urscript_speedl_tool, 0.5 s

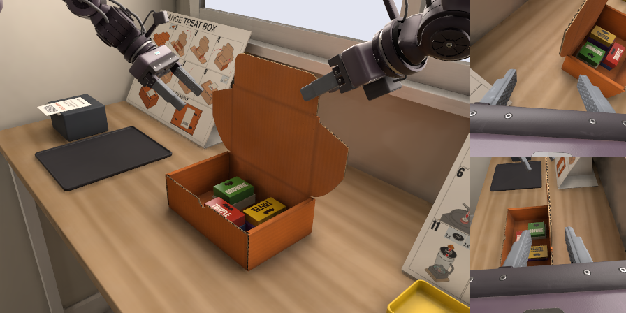R 131 204 606, -52 58 63, 76 -1 64, 46. L -99 308 854, 73 64 -25, -32 -1 -95, 85. Base. Camera 471, 0 47 88, 100 0 0

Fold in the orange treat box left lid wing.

speedl(in_tool([-0.003, 0.001, 0.034, 0.00, 0.00, 0.00]), a=5) # right
rq_move(148) # right
speedl(in_tool([0.057, -0.097, 0.060, -0.25, 0.14, 0.21]), a=5) # left
rq_move(58) # left
set_base([0.000, 0.000, 0.000])
